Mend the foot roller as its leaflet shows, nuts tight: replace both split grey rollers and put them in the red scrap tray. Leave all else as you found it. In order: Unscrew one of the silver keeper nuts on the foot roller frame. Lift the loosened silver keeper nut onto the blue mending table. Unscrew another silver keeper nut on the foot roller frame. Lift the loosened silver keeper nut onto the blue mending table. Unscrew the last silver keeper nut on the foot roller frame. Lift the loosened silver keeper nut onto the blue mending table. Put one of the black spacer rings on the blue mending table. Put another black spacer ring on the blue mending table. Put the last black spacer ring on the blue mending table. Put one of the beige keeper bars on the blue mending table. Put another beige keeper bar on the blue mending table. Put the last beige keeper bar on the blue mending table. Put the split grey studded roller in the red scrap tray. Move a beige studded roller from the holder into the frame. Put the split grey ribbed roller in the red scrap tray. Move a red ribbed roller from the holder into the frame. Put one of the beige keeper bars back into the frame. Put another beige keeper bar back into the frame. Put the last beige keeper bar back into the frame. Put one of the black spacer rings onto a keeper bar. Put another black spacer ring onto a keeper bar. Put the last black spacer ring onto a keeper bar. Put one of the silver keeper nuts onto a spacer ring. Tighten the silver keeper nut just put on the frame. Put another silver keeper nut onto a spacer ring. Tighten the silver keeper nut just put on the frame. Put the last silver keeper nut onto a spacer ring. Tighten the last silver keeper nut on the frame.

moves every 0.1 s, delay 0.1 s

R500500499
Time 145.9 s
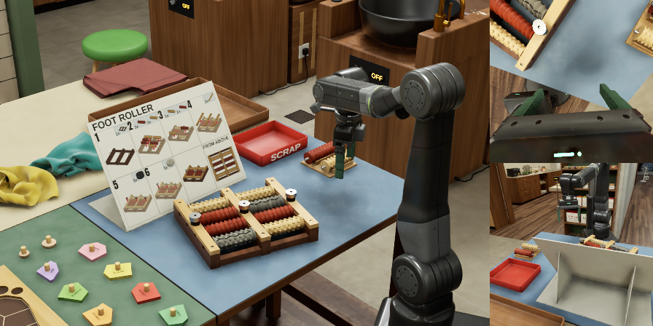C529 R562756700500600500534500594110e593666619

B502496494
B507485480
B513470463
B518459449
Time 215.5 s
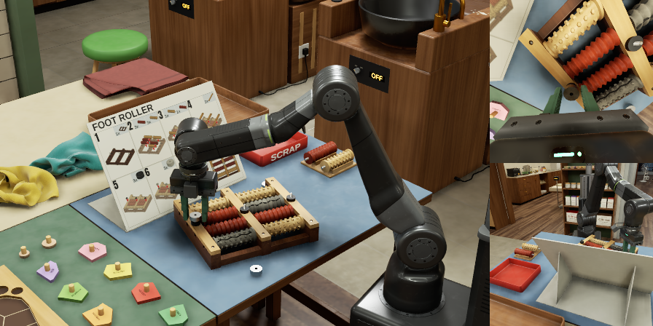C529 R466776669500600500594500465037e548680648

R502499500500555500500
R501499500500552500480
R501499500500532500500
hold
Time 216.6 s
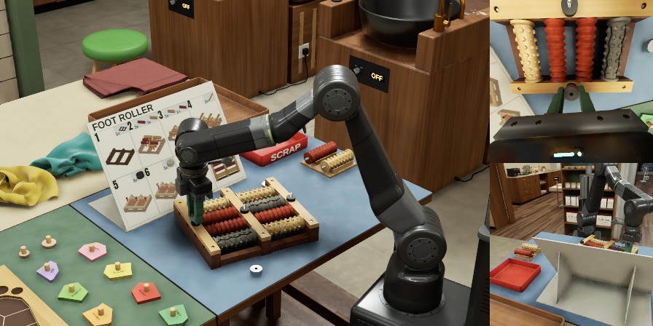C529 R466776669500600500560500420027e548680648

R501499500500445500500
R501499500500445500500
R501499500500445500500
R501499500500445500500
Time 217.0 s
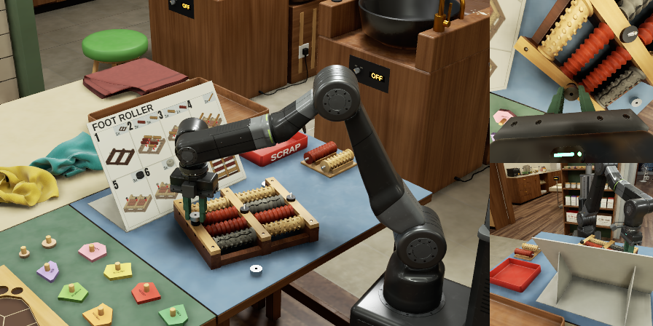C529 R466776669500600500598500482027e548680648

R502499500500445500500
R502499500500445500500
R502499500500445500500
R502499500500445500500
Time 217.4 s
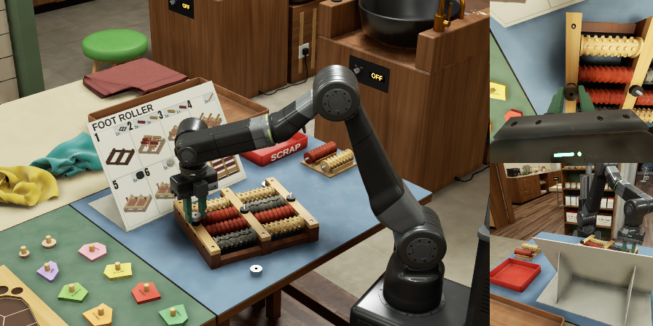C529 R466776669500600500572500569027e548680648

R502499500500445500500
R502499500500445500500
R502499500500445500500
R502499500500445500500
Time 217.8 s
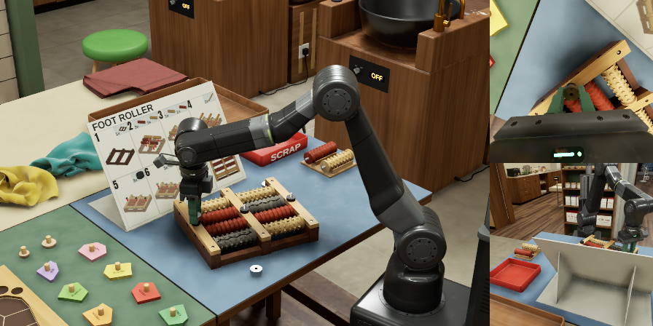C529 R466776668500600500496500600027e548680648

R502499500500445500500
R502499500500445501500
R502499500500445501500
R502499500500445500500
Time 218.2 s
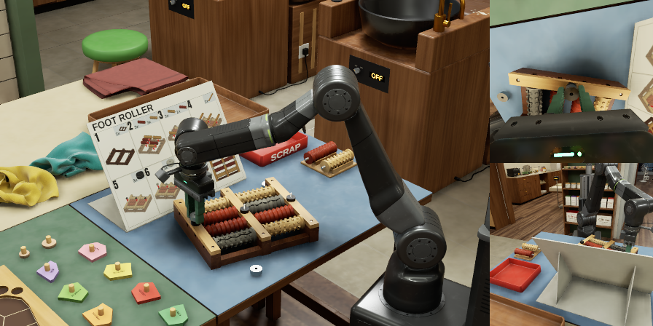C529 R466776668500600500422500563027e548680648

R502499500500445500500
R502499501500445500500
R502499501500445500500
R502499501500445500500
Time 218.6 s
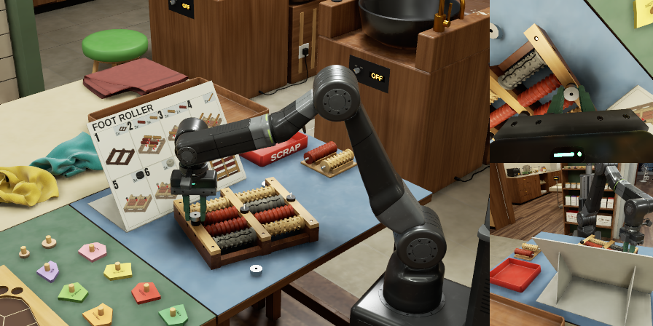C529 R466776668500600500401500484027e548680648

R501499500500445501500
R501499500500445501500
R501499500500445500500
R501499500500449500510
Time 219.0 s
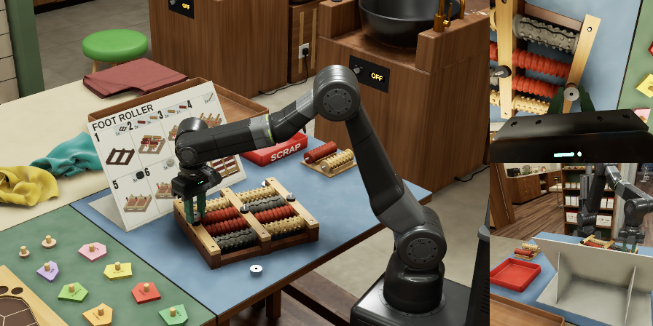C529 R466775668500600500447500415027e548680648

R501499500500469501500
R501499500500489500500
R501499500500498500500
hold
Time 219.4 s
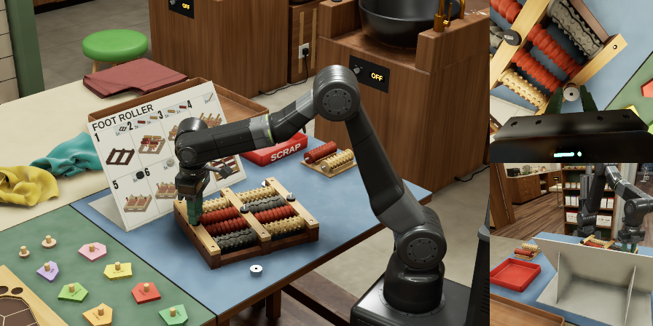C529 R466775668500600500473500404037e548680648

hold
R502499501500504500500
R502499501500522500500
R501499500500541500500
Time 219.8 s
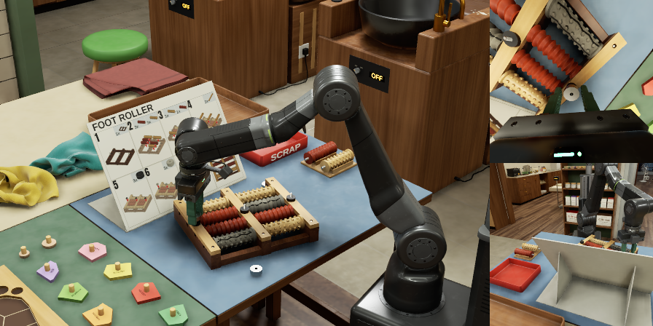C529 R466775669500600500459500409037e548680648

R501499500500550501500
R501499500500551501500
R501499500500551500500
R501499500499551500500
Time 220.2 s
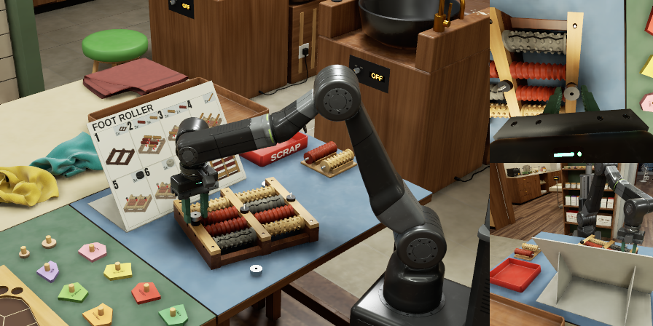C529 R466775669500600500407500464037e548680648

R501499500500551500500
R502499500500551500500
R501500499500551500500
R501499500500551500500
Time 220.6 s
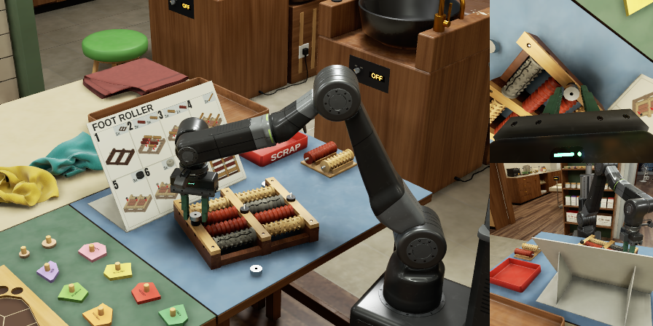C529 R466776668500600500409500540037e548680648

R501499500500551500500
R502499500500551500500
R501499500499551500500
R501499500499551500500
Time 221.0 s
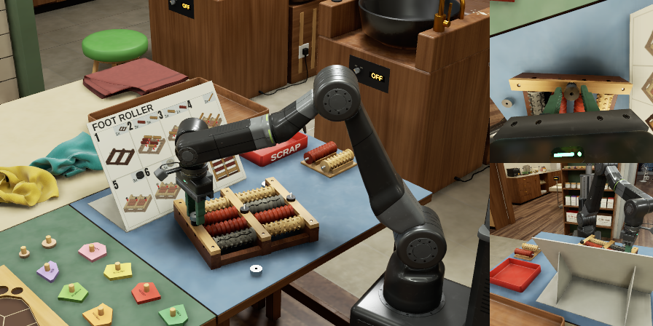C529 R466775668500600500464500593037e548680648

R501499501500551500500
R501499500500547500480
R501499500500529500500
hold
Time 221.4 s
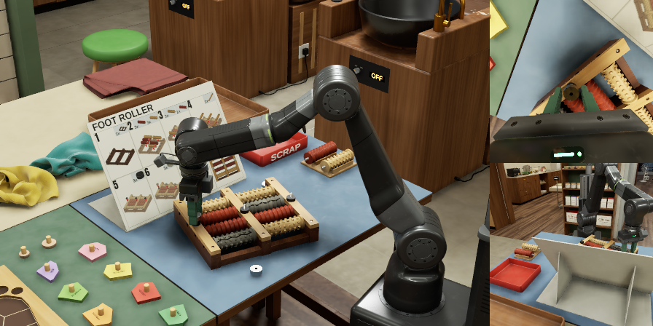C529 R466775669500600500527500596037e548680648

hold
hold
hold
R502499500500496500500
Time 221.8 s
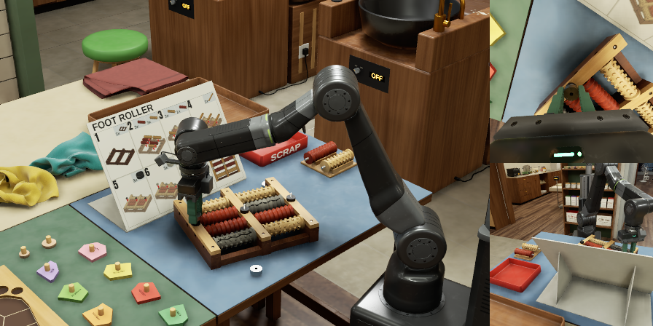C529 R466775669500600500528500596027e548680648

R502499500500476500500
R502499500500455500500
R502499500500446500500
R502499500500444500500
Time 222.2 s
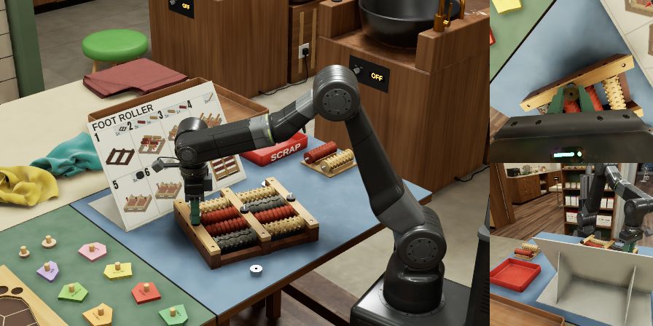C529 R466775668500600500481500598027e548680648

R502499500500444500500
R502499500500444500500
R502499500500444500500
R502499500500444500500
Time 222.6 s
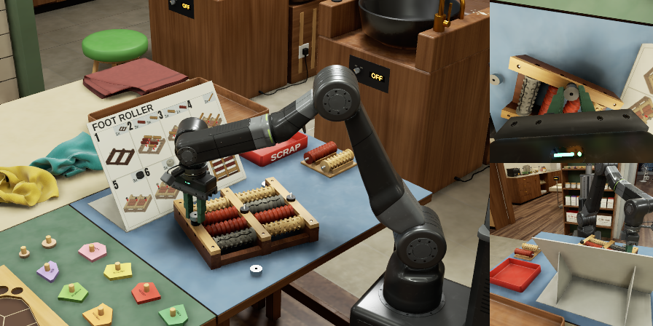C529 R466775668500600500408500540027e548680648

R502499500500443500500
R502499500500443500500
R501499500500444500500
R501499500500444500500
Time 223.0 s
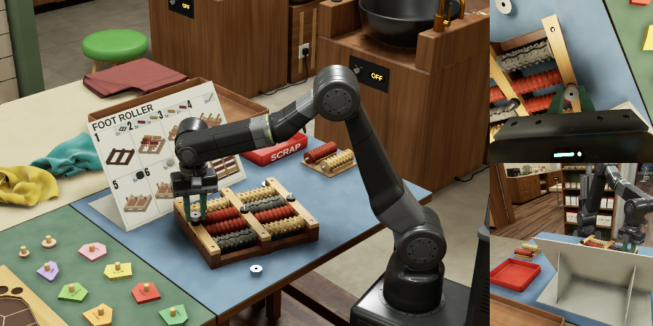C529 R466775668500600500410500456027e548680648

R501498500500444500500
R501497500500448500500
R502496500500467500500
hold
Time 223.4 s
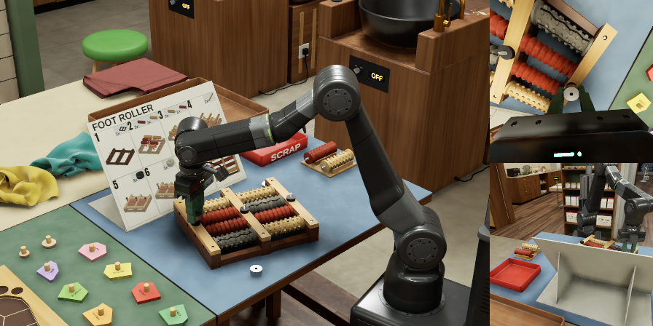C529 R466775668500600500460500408027e549679648

hold
hold
R501490500
R500482501500502501500
R495482503500514501500
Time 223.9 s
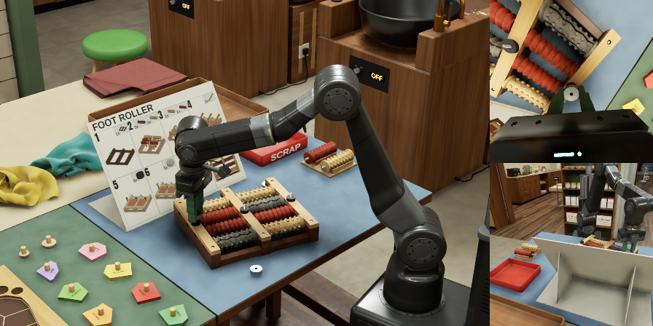C529 R466772668500600500461500408027e550679648

R488488505499528500500
R484496506499542499500
R483501507500552500500
R483505507500556500500
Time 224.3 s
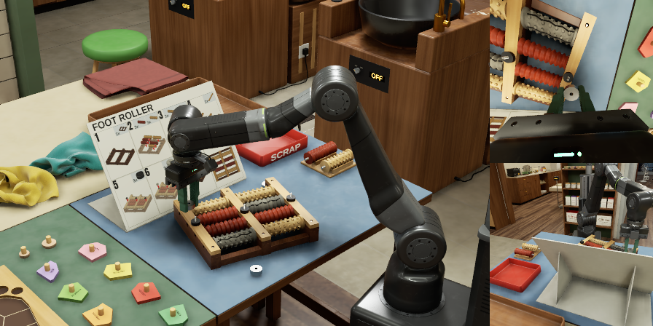C529 R460768671500600500421500438027e545682649

R484507507500557500500
R486510506500557500500
R488512505500557500500
R490515505500557500500
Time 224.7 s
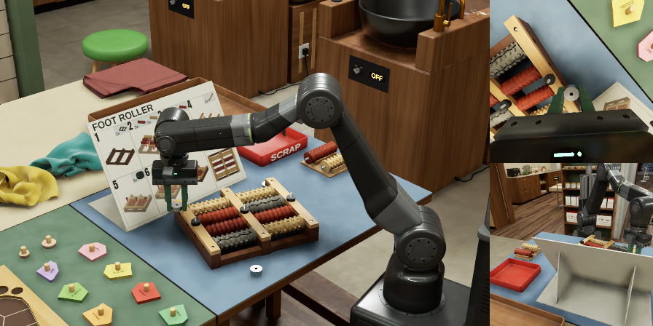C529 R453772673500600500402500521027e537687650

R492516504500557500500
R494517503500558500500
R496518502500556501500
R498519501500546500500
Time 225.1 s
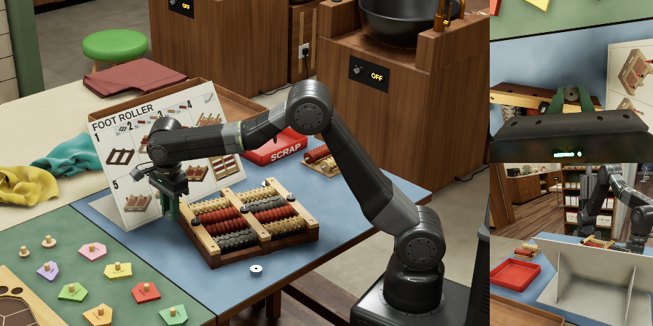C529 R449780675500600500454500589027e533691651

R499518500500535500500
R500519500500520500500
R501519500
R501513501
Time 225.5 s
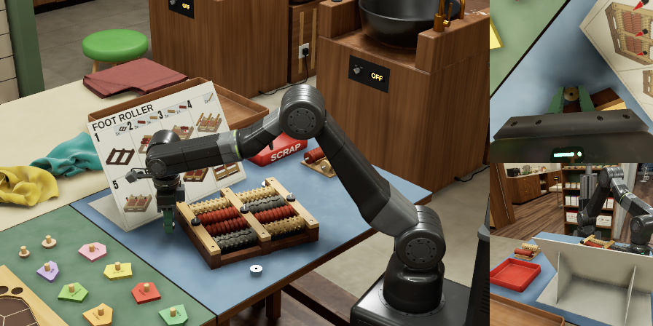C529 R448789675500600500496500600027e529694651

R502507501500500500513
R502503500
hold
hold
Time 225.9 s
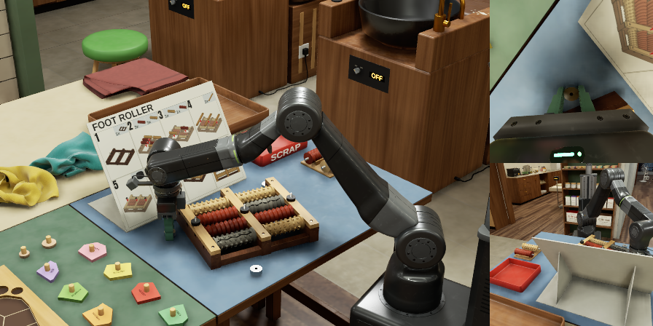C529 R448793675500600500496500600035e529694652

hold
hold
R501486500
R501471500
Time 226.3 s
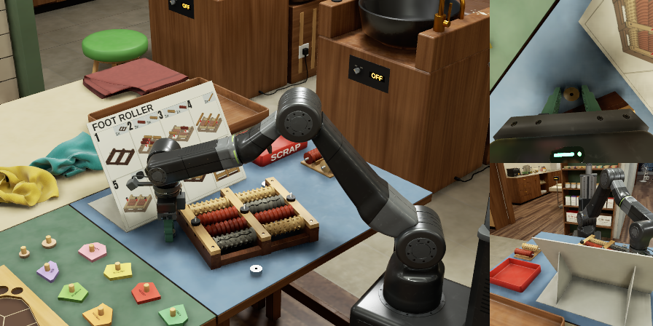C529 R448791675500600500496500600040e529694651

R501457500
R503451501500501501495
R518461505500504500500
R535475510500508500500
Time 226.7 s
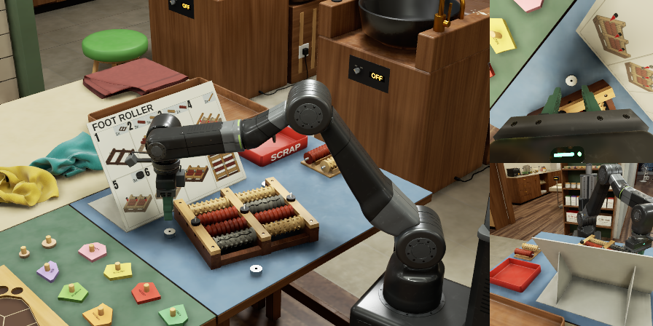C529 R451772676500600500499500600040e537687651

R548485514500512500500
R556490515500515500500
R558494515500516500500
R558495516500517499500
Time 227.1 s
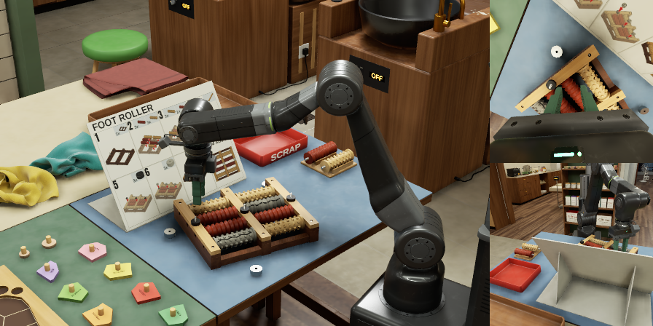C529 R474768682499600500520500598035e556676652

R558497516500517499500
R559498515500516500500
R559499515500516500500
R558501515500517499500
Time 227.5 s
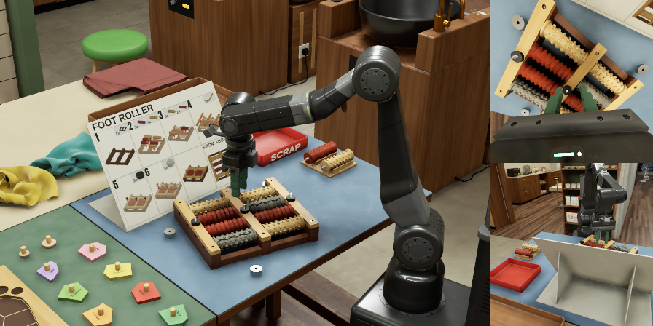C529 R500767689499600500544501590035e575669652

R558503516500517499500
R556504515500516499500
R547507512500513499500
R534509509500510500500
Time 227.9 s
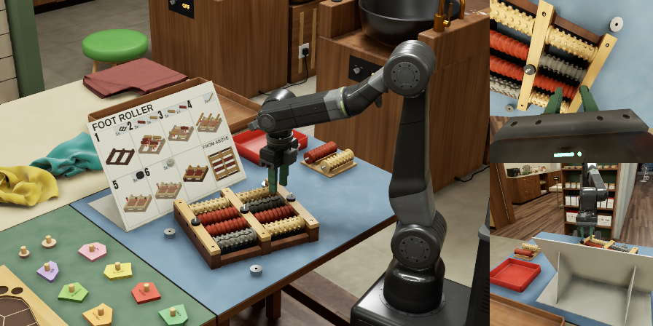C529 R523770696499600500564501577035e590666650

R518507505
hold
R500500500501500499500
hold
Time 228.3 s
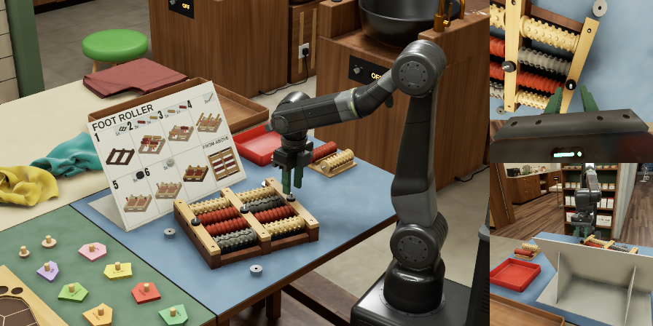C529 R528771697499600500568501574035e592666649

hold
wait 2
R499500500
hold
hold
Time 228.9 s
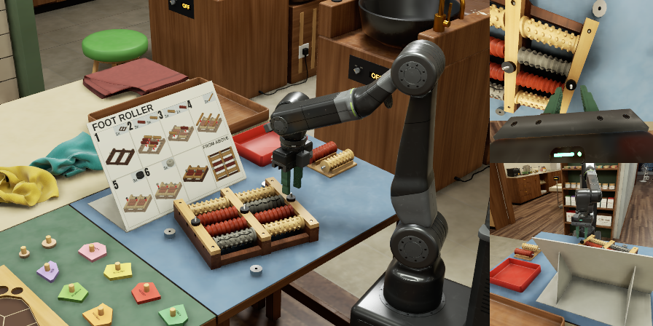C529 R528771697500600500568500574035e592666650

hold
R500509500
R500518500
R500517500
R500510500500500500477
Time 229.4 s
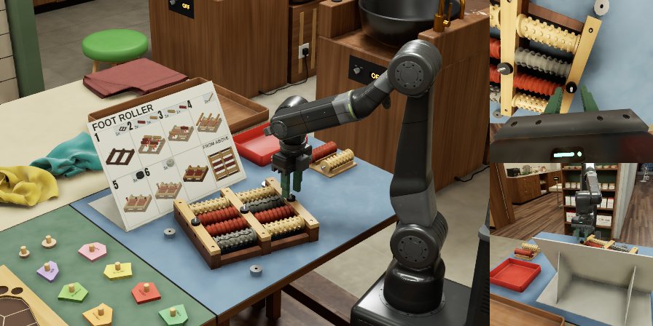C529 R528777697500600500568500574035e589666651

R500504500
hold
R501500500
hold
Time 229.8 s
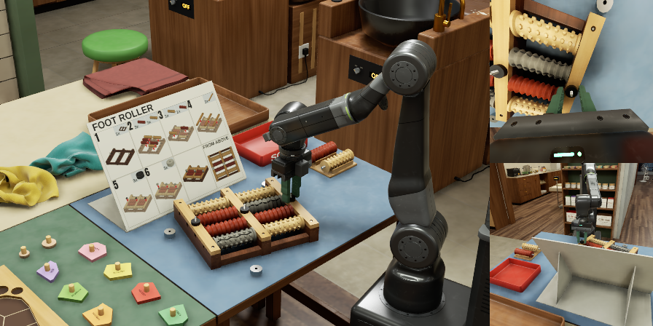C529 R527778697500600500568500574021e588666651

hold
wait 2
R500492500
R500482500
R500473499
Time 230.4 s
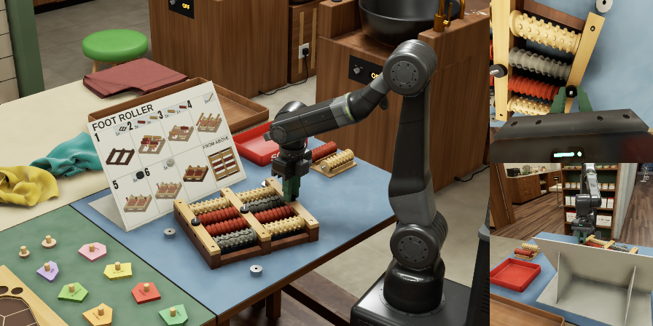C529 R527776697500600500568500574021e590666650

R500469496
R500474478500504500500
R500482458499508500500
R499494443499512500500
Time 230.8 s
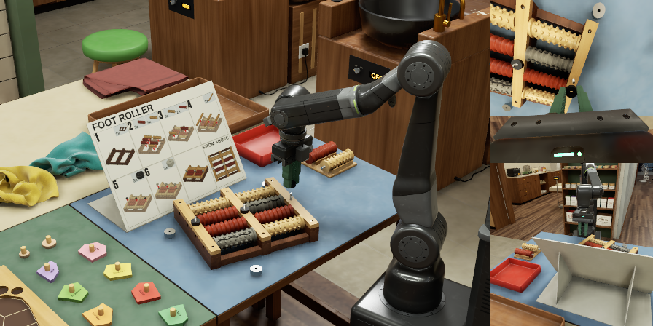C529 R527764690500600501571500571021e600665646

R499505437499515500500
R499516436499516500500
R499527440499516500500
R500539454499514500500
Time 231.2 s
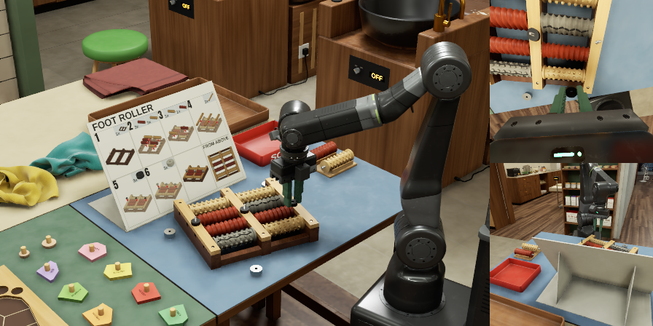C529 R527768663500600501585500553021e605665645

R500548470499510500500
R500547485499506501500
R500539495
R501525500
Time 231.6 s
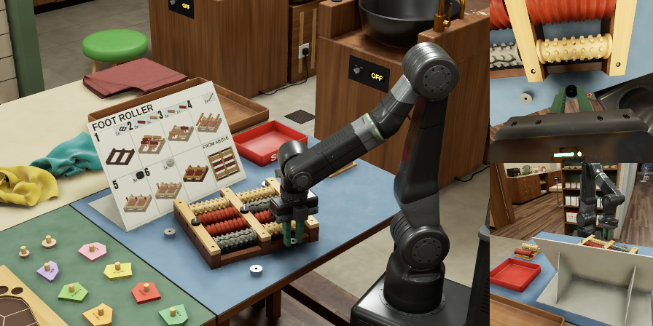C529 R527785652500600501591500542021e595665644

R501512501500500500519
R500504500
R500501500
hold
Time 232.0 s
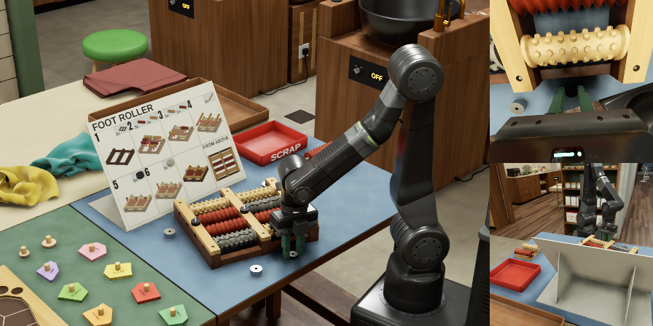C529 R527792652500600500591500542040e589666643

hold
hold
R501488500
R501475500
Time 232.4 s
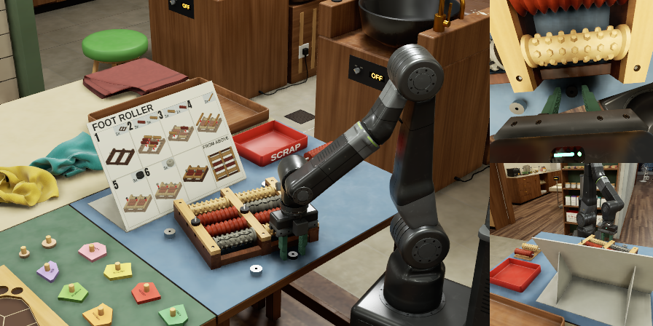C529 R527790652500600500591500542040e591666643

R500463500
R498458503500500500495
R488464513500504500500
R477476525500508499500
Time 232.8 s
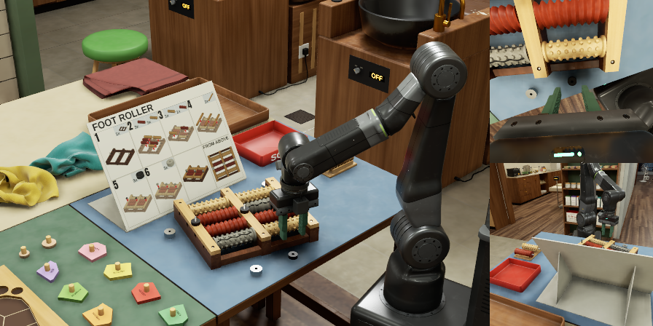C529 R525774654499600500592501540040e602665645

R466487534500512499500
R460493540500515500500
R459497543500516500500
R460500542500516500500
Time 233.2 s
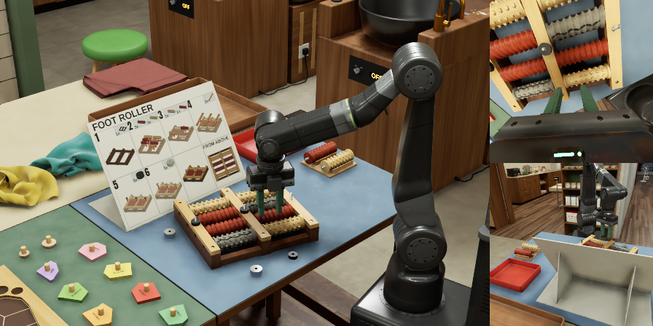C529 R508770671500600499598500519035e585666647

R466504536501513501500
R475507527501510501500
R487504514
R496501504
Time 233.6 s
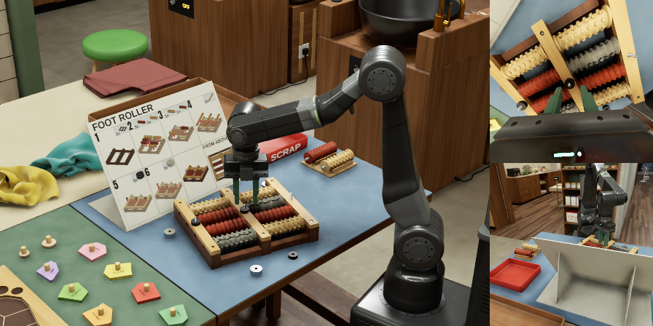C529 R497772683500600499600500504035e572670651

hold
hold
hold
R501509500
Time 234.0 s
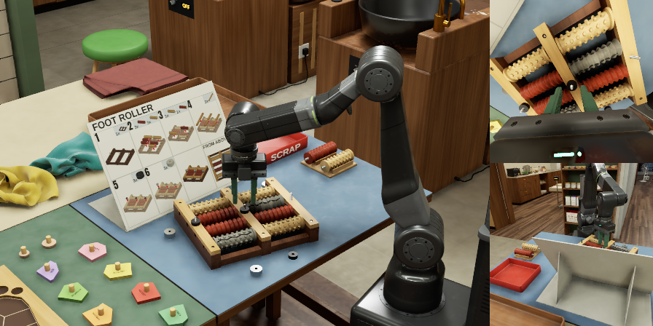C529 R496772683500600500600500505035e572670651

R501518500
R501516500
R501510499500501500476
hold
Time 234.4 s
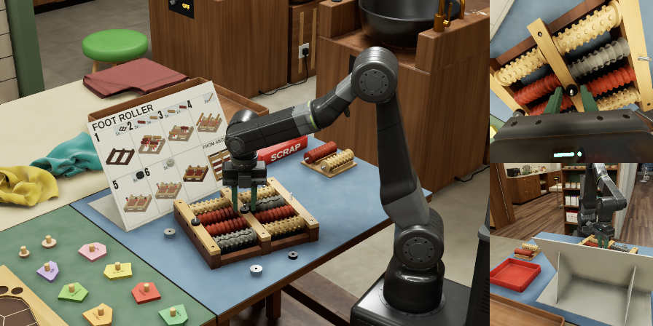C529 R497778683500600500600500504035e569671652

R501500500
hold
hold
hold
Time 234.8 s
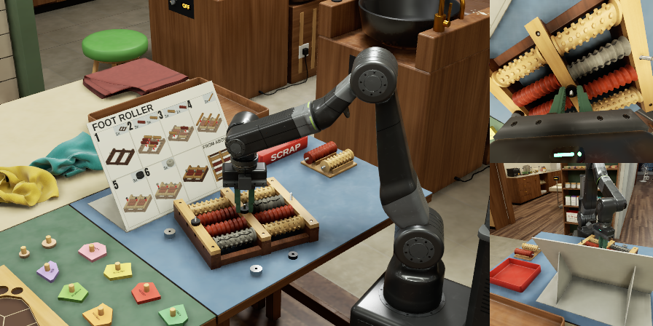C529 R497778683500600500600500504021e569671652

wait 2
R501494500
R501487500
R501481500
R502477497500499500500
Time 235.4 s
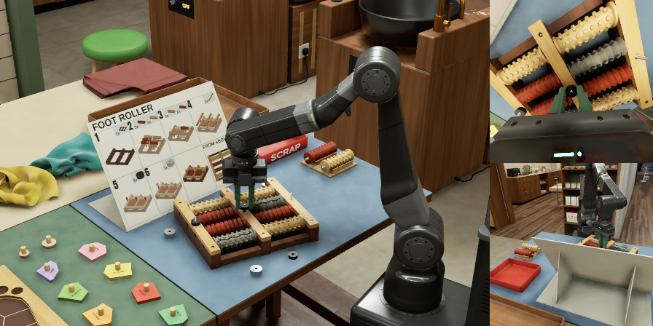C529 R497773683499600500600501504021e571670651

R508475484500496500500
R515476469500492500500
R522486455500488500500
R526499446500485499500
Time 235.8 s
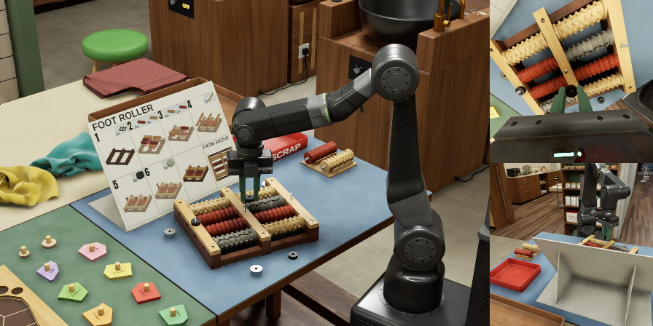C529 R503765670499600500599501515021e584667646

R526514445500484499500
R524526450499484500500
R518538463499487500500
R512546477499490500500
